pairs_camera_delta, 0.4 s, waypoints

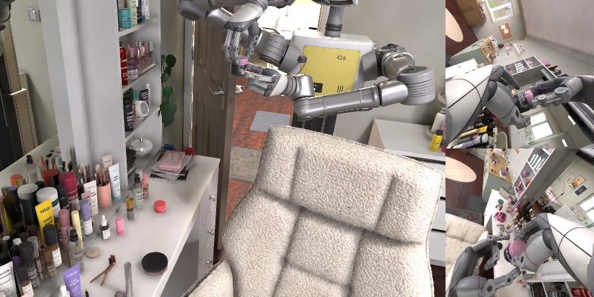R 51 -257 1099, -6 89 45, -73 27 -63, 35, tips 14 24 134, 26 73 135, 8 77 136, -11 47 60. L 62 -231 1113, -92 -38 -13, 9 -50 86, 46, tips 12 -8 134, 16 -94 135, 7 -47 80, -10 -43 71. Camera 921, 6 -89 -45

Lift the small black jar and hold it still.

R: position x=+6 y=+0 z=+0 rotation rx=+0.1 ry=+0.1 rz=-0.2 grip=-15 thumb thumb_x=+2 thumb_y=+32 thumb_z=-10 index index_x=-3 index_y=-15 index_z=-4 middle middle_x=-1 middle_y=-17 middle_z=-6 ring ring_x=+0 ring_y=+0 ring_z=+0 | L: position x=+0 y=+0 z=+0 grip=-1 thumb thumb_x=+0 thumb_y=+0 thumb_z=+0 index index_x=+0 index_y=+0 index_z=+0 middle middle_x=+0 middle_y=-1 middle_z=-1 ring ring_x=+0 ring_y=+0 ring_z=+0
